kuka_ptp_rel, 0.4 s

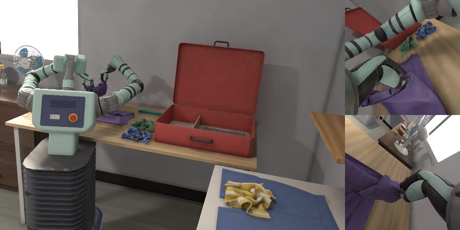R joints 107 58 -48 77 127 -97 21, 652 -133 212, 0 0 -100, 57 82 0, 0, tips 12 39 102, 19 47 105, 4 46 105. L joints 113 42 -47 109 132 -93 34, 417 -55 213, 0 1 -100, 1 100 1, 1, tips 13 -35 102, 16 -48 105, 3 -48 104. Torso joints 87. Base. Camera -1654 -441 748, 95 -9 -31, -6 -99 8

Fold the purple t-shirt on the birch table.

R: PTP_REL {A1 -6.76, A2 5.99, A3 2.24, A4 6.60, A5 -0.10, A6 2.81, A7 -2.64}
L: PTP_REL {A1 -0.59, A2 -5.85, A3 -3.36, A4 0.42, A5 -7.65, A6 3.56, A7 2.64}
L: GRIP(0.0)
